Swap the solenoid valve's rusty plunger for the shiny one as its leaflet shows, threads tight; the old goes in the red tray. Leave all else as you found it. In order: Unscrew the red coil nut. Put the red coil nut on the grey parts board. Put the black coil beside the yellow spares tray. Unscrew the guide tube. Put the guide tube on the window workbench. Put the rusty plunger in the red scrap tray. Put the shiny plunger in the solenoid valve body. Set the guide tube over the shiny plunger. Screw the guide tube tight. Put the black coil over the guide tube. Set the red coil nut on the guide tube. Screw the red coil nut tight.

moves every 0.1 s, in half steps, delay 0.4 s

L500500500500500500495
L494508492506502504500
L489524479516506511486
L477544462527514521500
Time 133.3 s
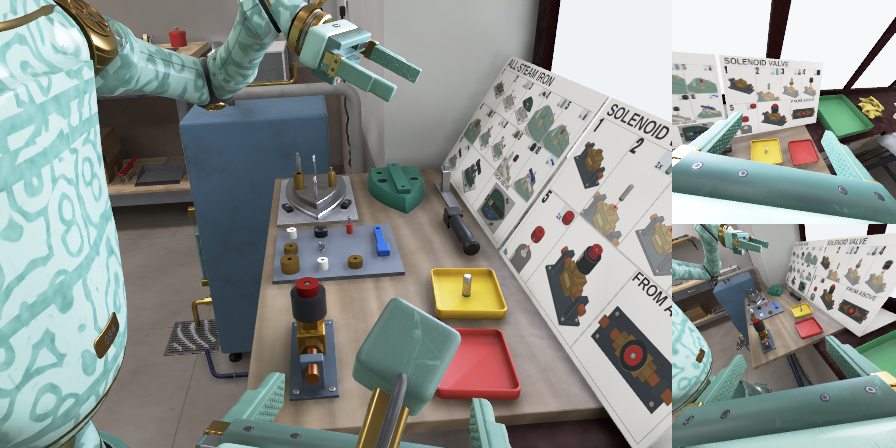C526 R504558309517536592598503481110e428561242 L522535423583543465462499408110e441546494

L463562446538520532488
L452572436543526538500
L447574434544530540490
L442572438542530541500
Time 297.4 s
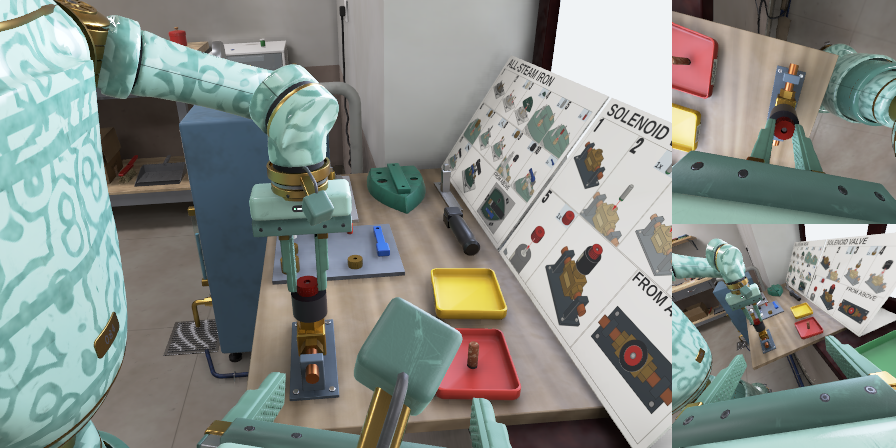C526 R504558309517536592598503481110e428561242 L489588386500600501400500500025e479548456

hold
hold
hold
L498500501500492500500
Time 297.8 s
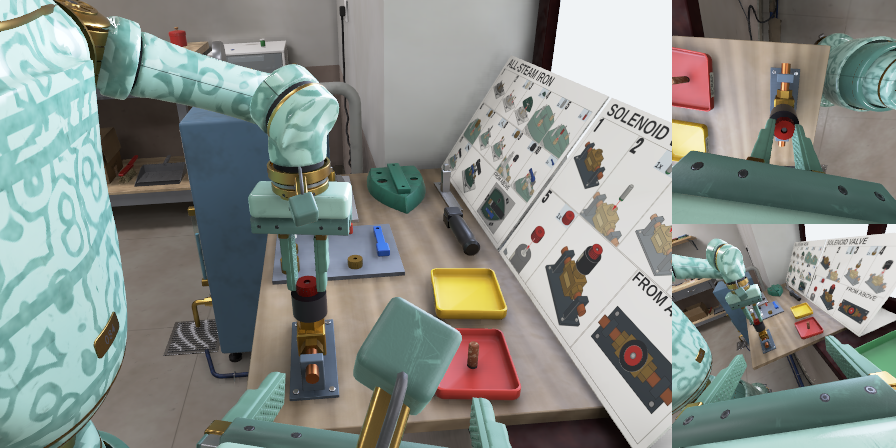C526 R504558309517536592598503481110e428561242 L489588386500600501401500512025e479549456

L498500501502450499500e503492503
L498498501502406499500
L500498500501386502500
L500498500501380502500
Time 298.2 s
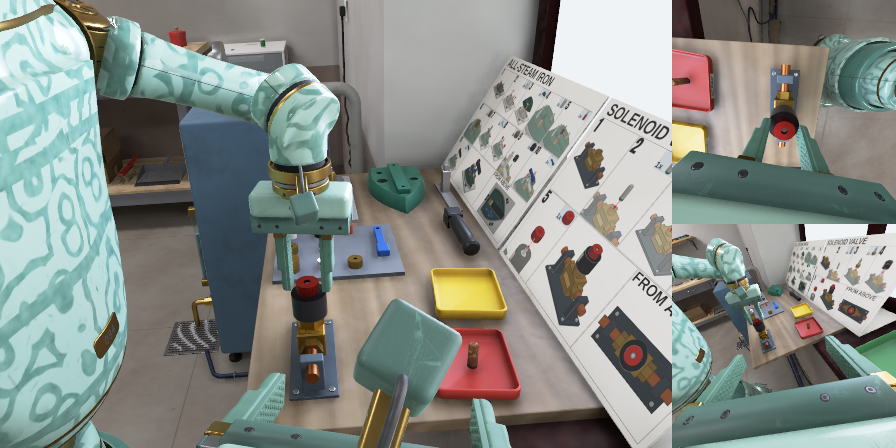C526 R504558308517536592598503481110e428561242 L489588386500600500401500512037e479549456

L500498500500382500500e507472506
L498498501502382499500
L498500501503382501500
L500500500501382502500
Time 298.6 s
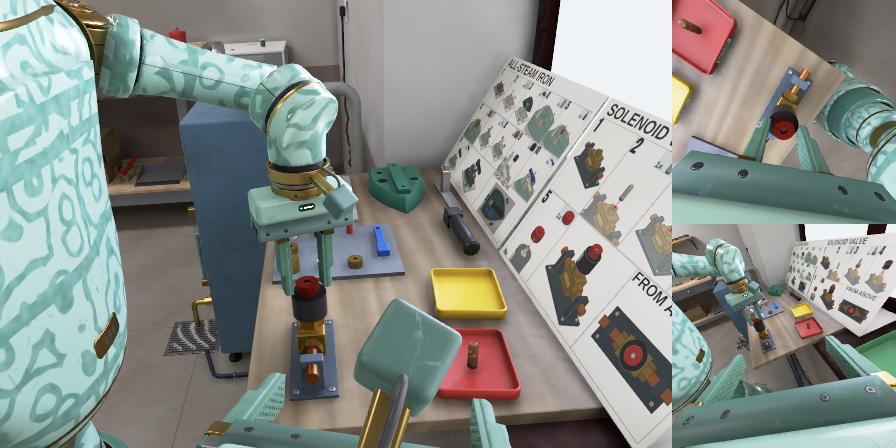C526 R504558309517536592598503481110e428561242 L489588386500600500411500455037e480544457

L500498500500382500500e505474502
L500498500502380499500
L498498501501380502500
L500498500501382502500
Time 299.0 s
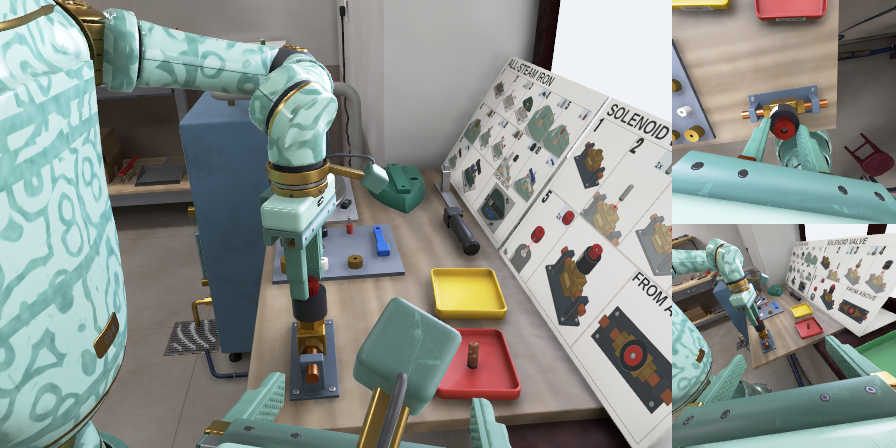C526 R504558309517536592598503481110e428561242 L489588386500600500479500402037e482537457

L500500500501382502500
L500500500503382501500
L498498501503382501500e504476498
L497498499500382500500
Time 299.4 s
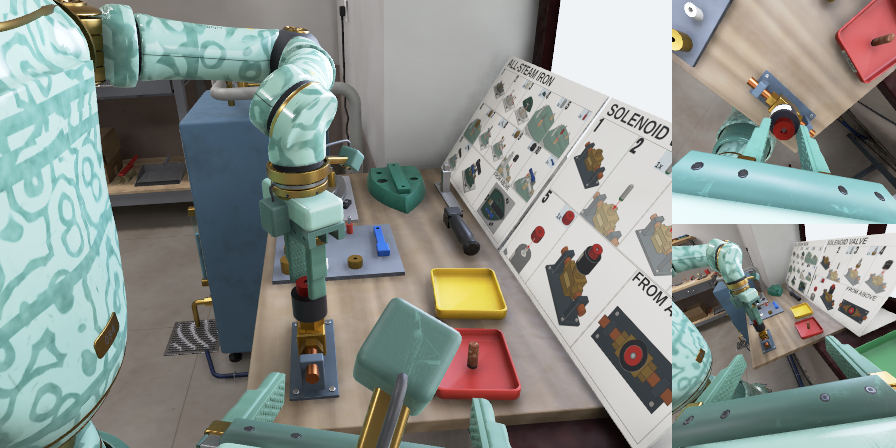C526 R504558309517536592598503481110e428561242 L489588386500600500563500422037e483530458

L498498501500382500500
L498500501501382502500
L500500500501380502500
L500498500501380502500
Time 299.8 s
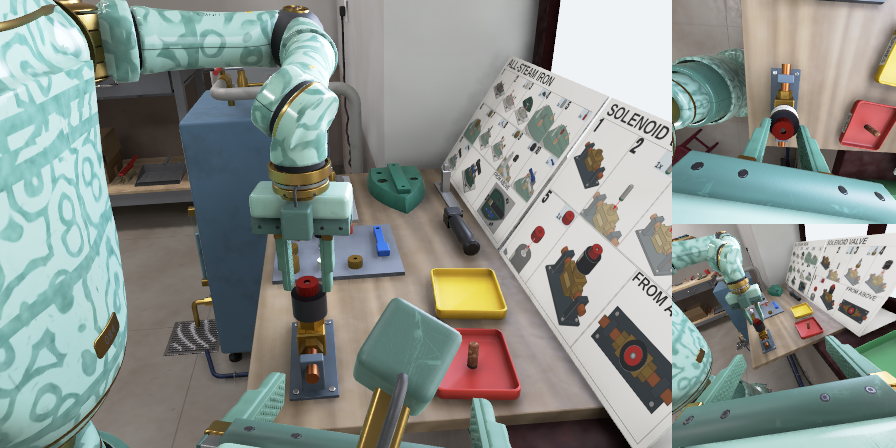C526 R504558309517536592598503481110e428561242 L489588386500600500600500500037e484524457

L500498500503380501500
L500498500502382499500e501474493
L500498500500382500500
L498500501500386500500
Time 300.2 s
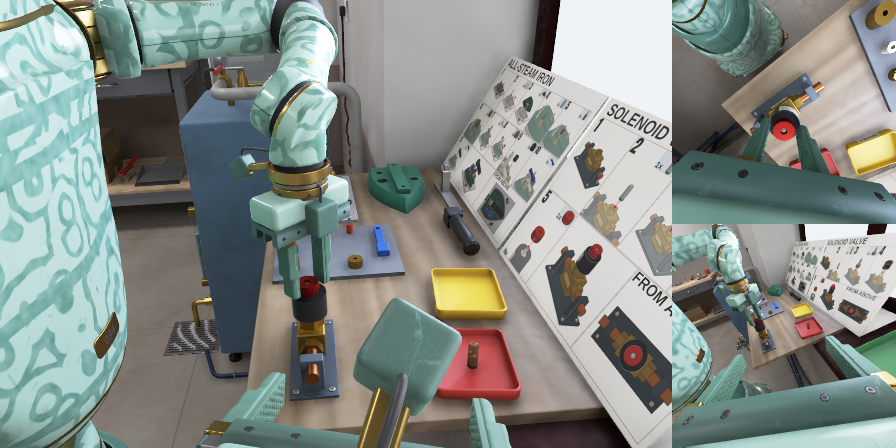C526 R504558309517536592598503481110e428561242 L489588386500600500563500578037e485517456

L498500501500414500500
L500498500500446500463
L500498500500476500500
hold
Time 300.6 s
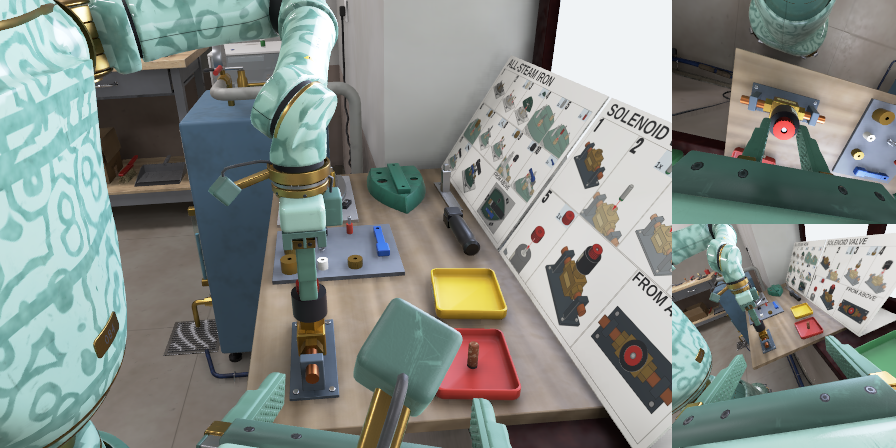C526 R504558309517536592598503481110e427561242 L489588386500600500479500598037e485511454

L498498501500500500500
L498498501500508500500
L497498499500550500500
L497498499500594500500
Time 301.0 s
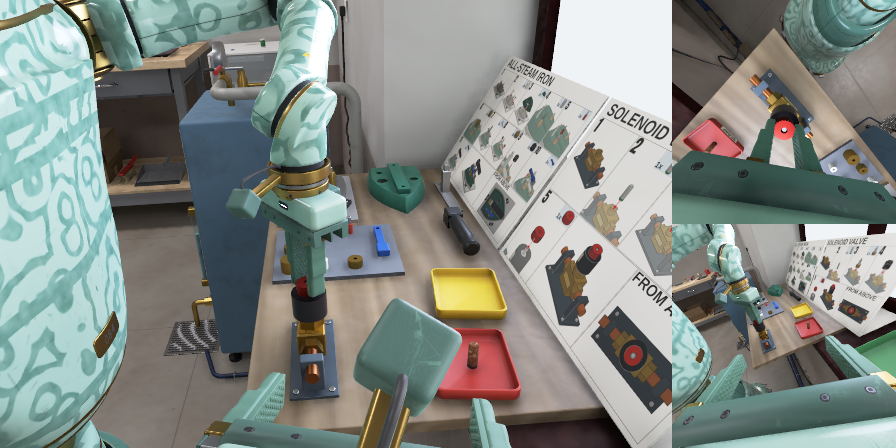C526 R504558309517536592598503481110e427561242 L489588386500600500438500578025e485507453

L497498499498614501500
L498498501498620501500
L498498501498620501500e498538512
L498498501497618499500
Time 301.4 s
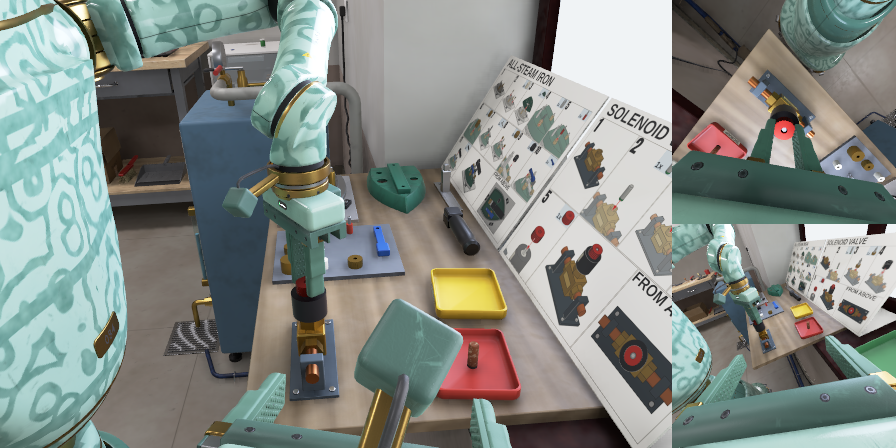C526 R504558309517536592598503481110e427561242 L489588386500600500451500587025e485508453

L498498501497620499500
L498498501498620501500
L498498501498618501500
L498498501498616501500
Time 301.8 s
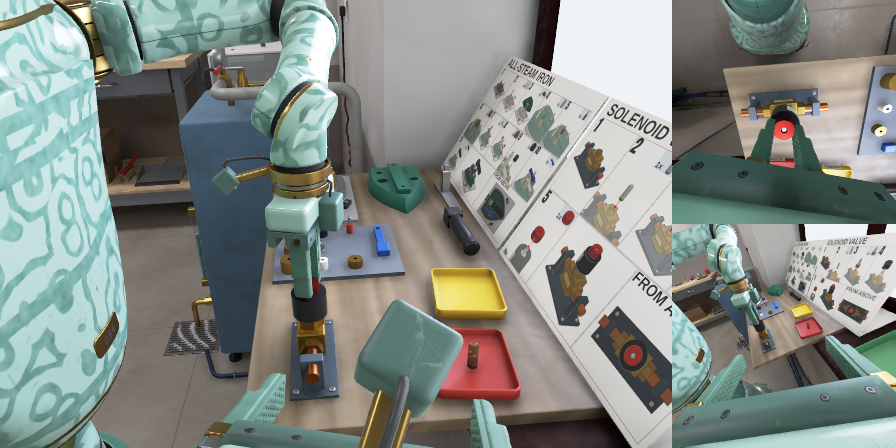C526 R504558308517536592598503481110e427561242 L489588386500600500524500597025e485515455

L499498503498620501500
L499498503498618501500e494536507
L499498503497618499500
L501498502497618499500
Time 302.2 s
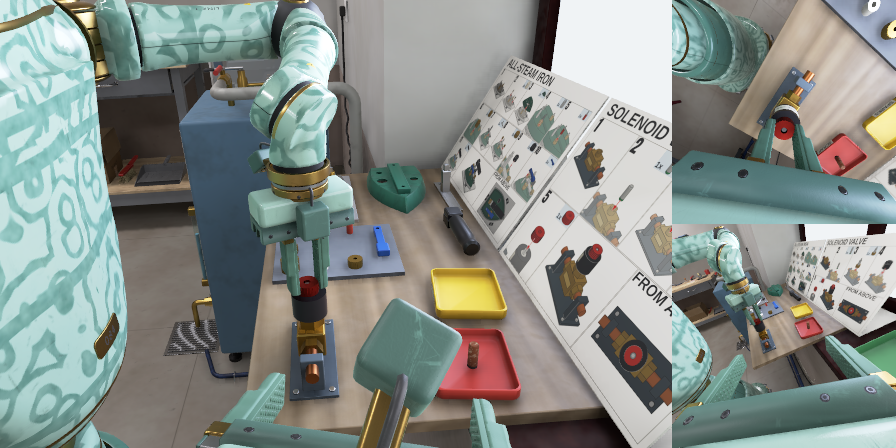C526 R504558308517536592598503481110e428561242 L489588386500600500595500532025e485521456

L501498502499618498500
L501498502499618498500
L501498502497618499500e492534501
L500498500497620499500
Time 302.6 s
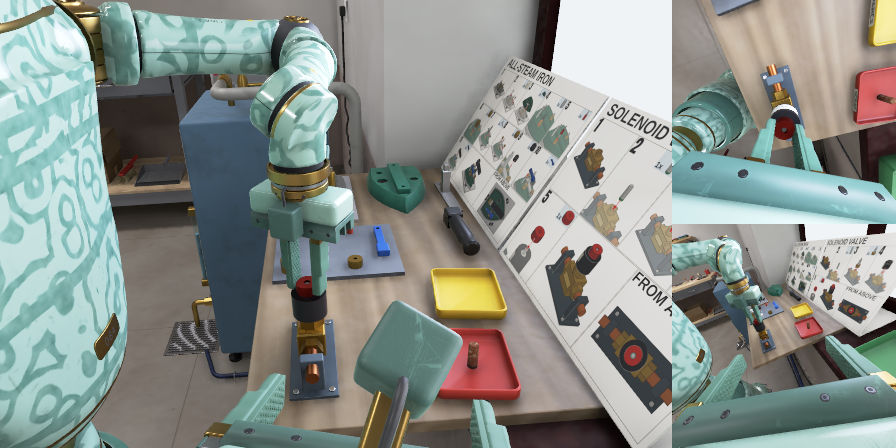C526 R504558308517536592598503481110e428561242 L489588386500600500590500455025e484529457

L500498500497618499500
L500498500496618500500
L500498500496618500500e487538499
L500498500496618500500
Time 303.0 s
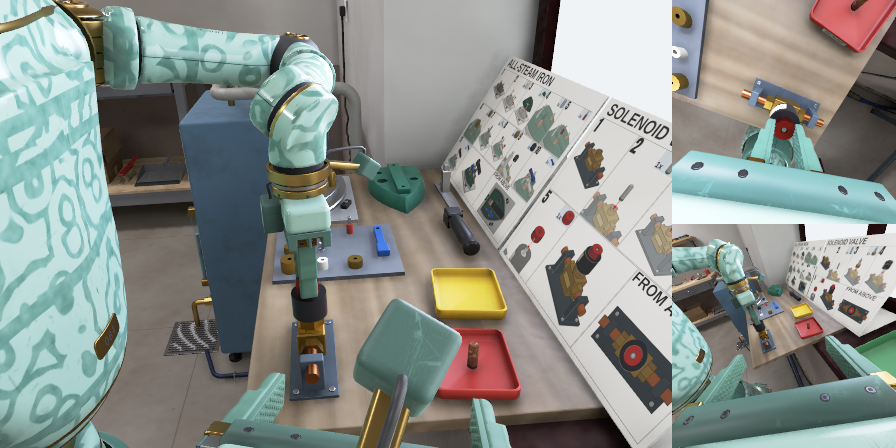C526 R504558308517536592598503481110e428561242 L488588386500600501510501401025e483535457

L500498500496618500500
L499498498497612499500
L499498498498586501500e491530493
L499498498498554501500
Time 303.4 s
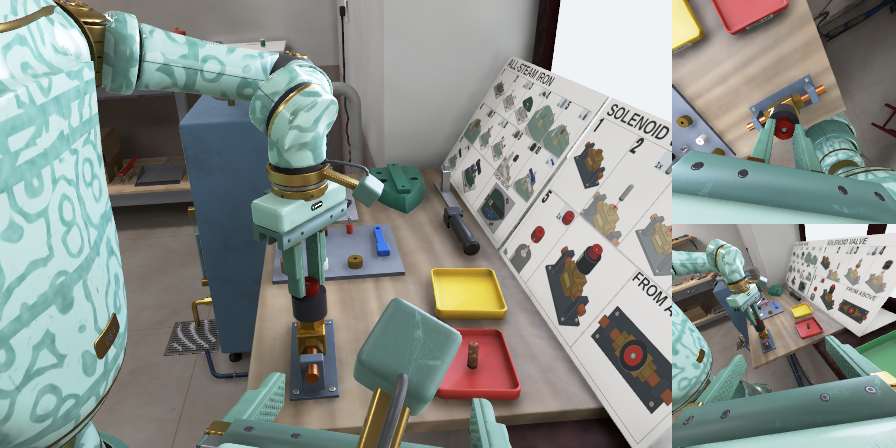C526 R504558309517536592598503481110e428561242 L488588386500600501429501429025e481541457

L499498498498526501500
hold
hold
L499498498498500501512
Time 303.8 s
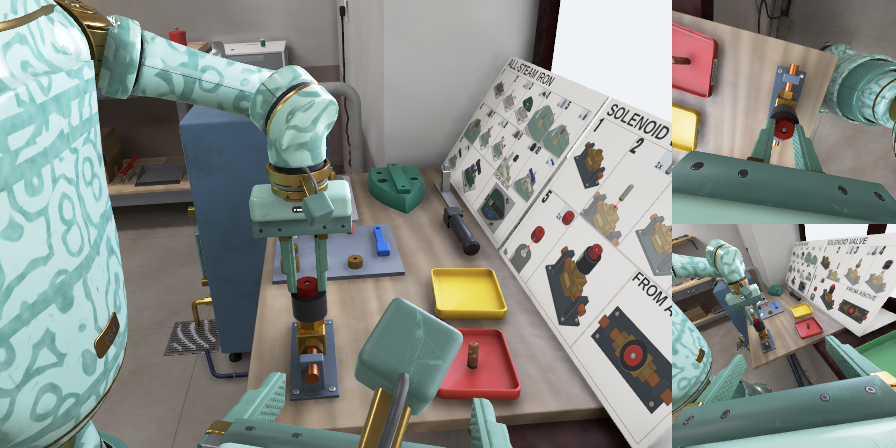C526 R504558309517536592598503481110e428561242 L489588386500600501400500500025e479548456

hold
hold
hold
L498500501500490500500
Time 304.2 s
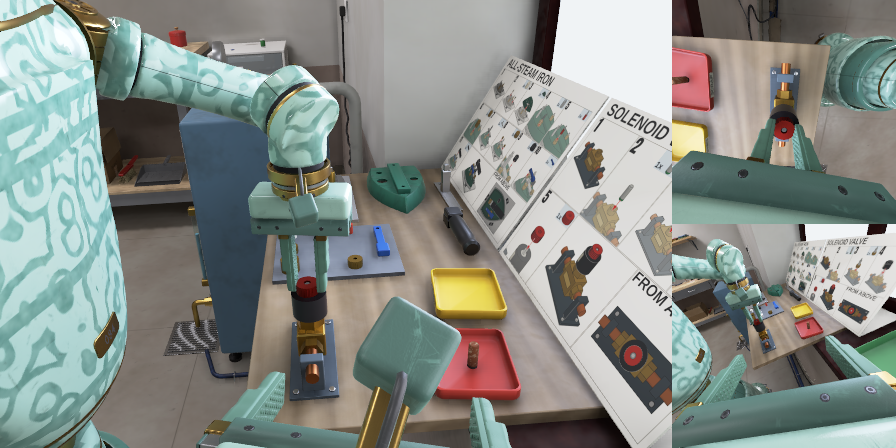C526 R504558309517536592598503481110e428561242 L489588386500600501401500512025e478549455

L498500501500450500500
L498500501500406500500
L500498500503386501500
L500498500503382501500e511468504
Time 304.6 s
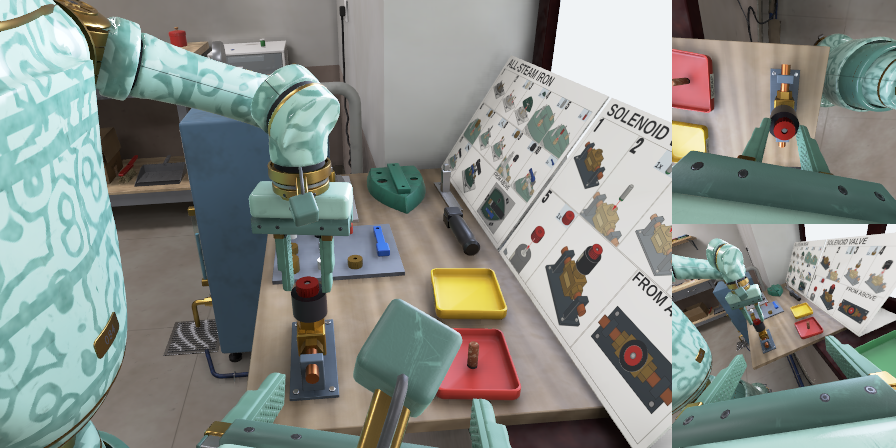C526 R504558308517536592598503481110e428561242 L489588386500600500401500512037e478549455

L498498501500384500500
L498498501500382500500
L500498500501382502500
L500500500503380501500
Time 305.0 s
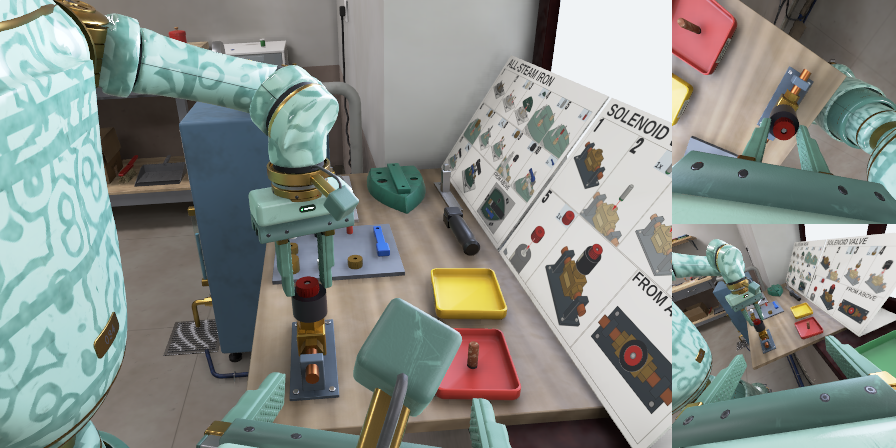C526 R504558309517536592598503481110e428561242 L489588386500600500411500454037e480544456

L500500500503380501500e507474501
L498498501500382500500
L498498501500380500500
L500498500503382501500
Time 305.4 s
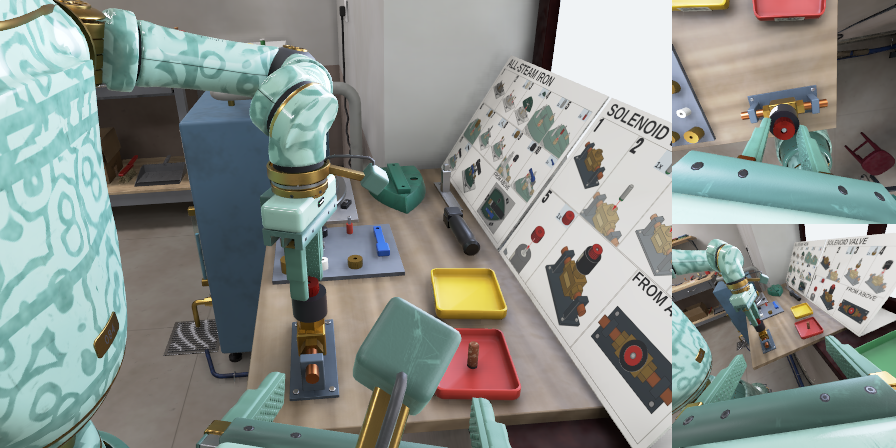C526 R504558309517536592598503481110e428561242 L489588386500600500478500402037e482537458

L500498500503384501500
L500500500501382502500e504474498
L498500501501380502500
L498498501501380502500
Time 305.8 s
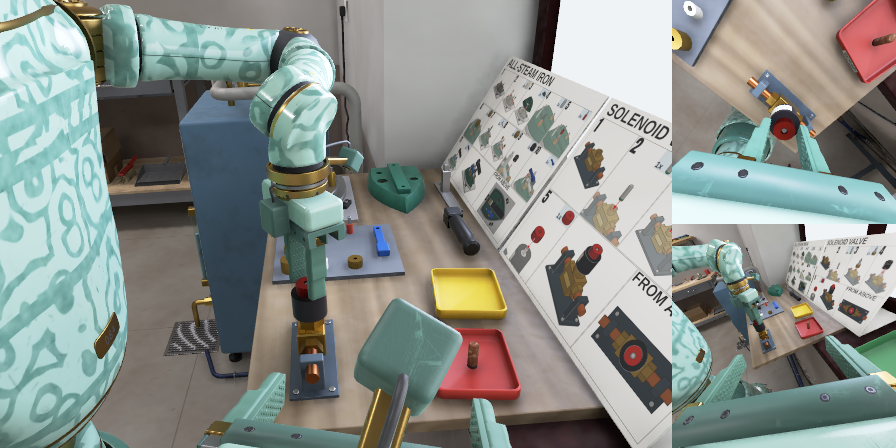C526 R504558309517536592598503481110e428561242 L489588386500600500563499423037e483531458

L499498498502384499500
L499498498502384499500e503476497
L498498501500380500500
L499500503501382502500
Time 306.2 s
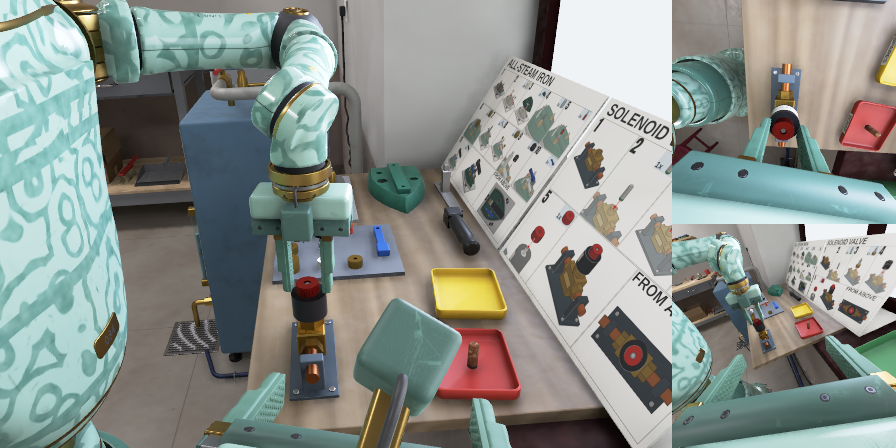C526 R504558309517536592598503481110e428561242 L489588386500600500600500501037e484524457

L500500500501382502500
L500498500500382500500
L500498500500382500500
L498498501501388502500
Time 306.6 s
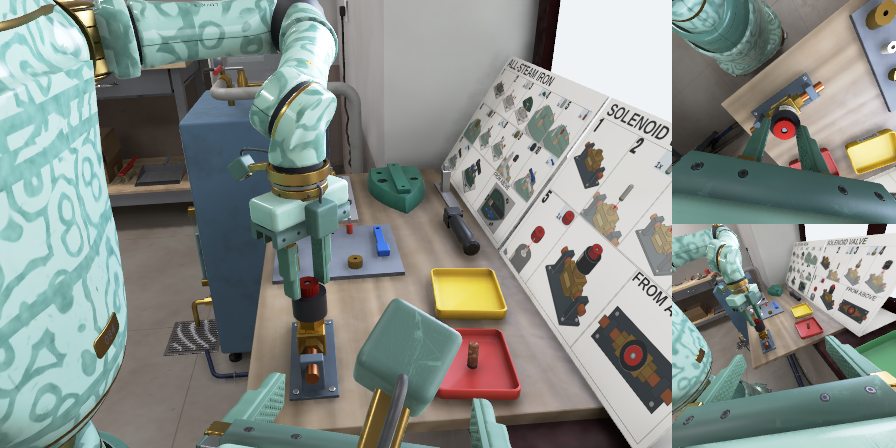C526 R504558308517536592598503481110e428561242 L489588386500600500563500578037e485518456

L498500501501414502500
L500500500500446500463
L500498500500476500500
hold
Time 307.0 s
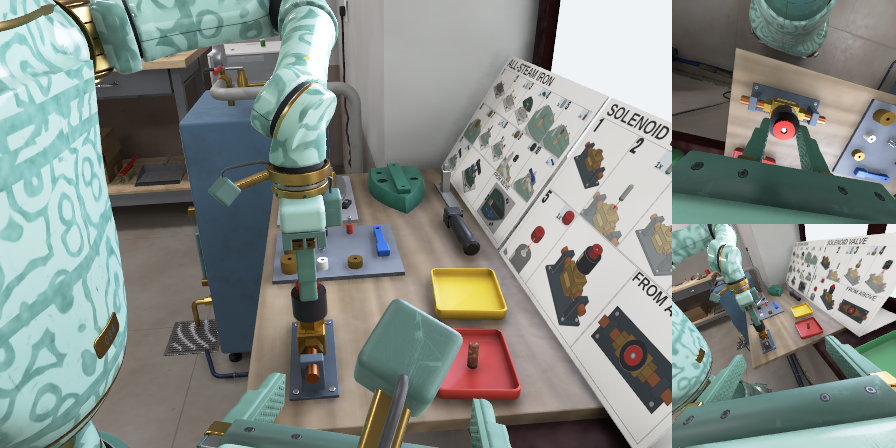C526 R504558309517536592598503481110e428561242 L489588386500600500479500598037e485511454

L500498500500500500500
L500498500500508500500
L500498500500546500500e501518506
L498498501499588498500
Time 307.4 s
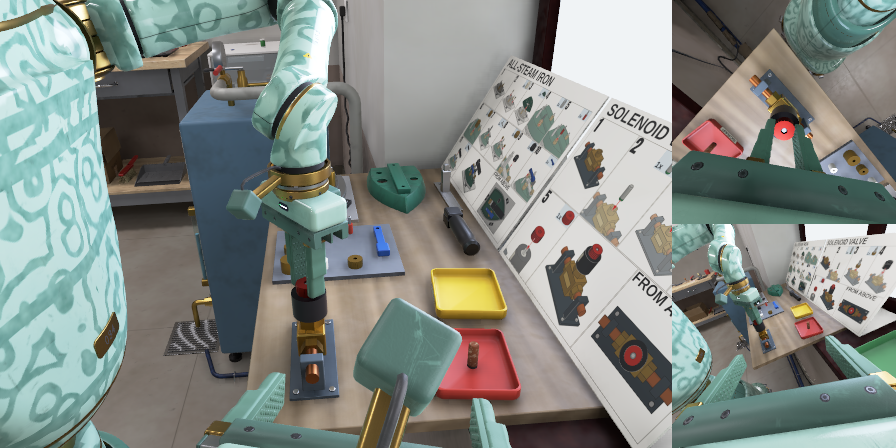C526 R504558309517536592598503481110e428561242 L489588386500600500438500579025e485507453

L498498501499606498500
L498498501499610498500
L498498501498610501500
L498498501498612501500
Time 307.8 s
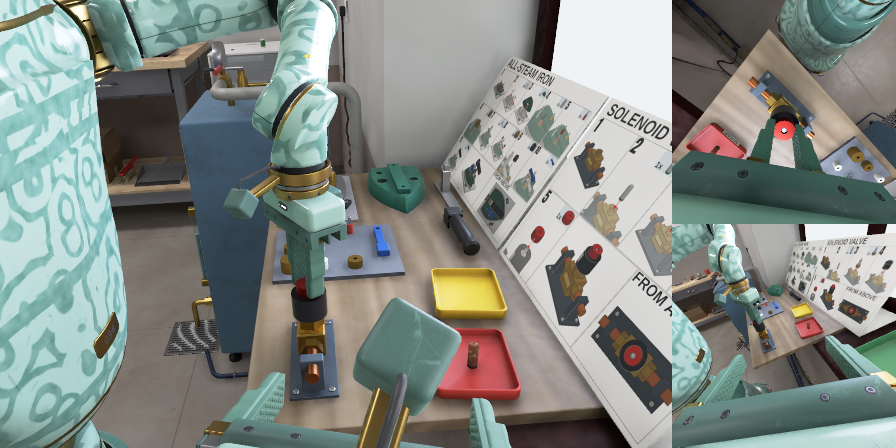C526 R504558309517536592598503481110e428561242 L489588386500600500450500587025e485509453

L498498501498610501500e497534508
L498498501497612499500
L498498501497610499500
L498498501498610501500
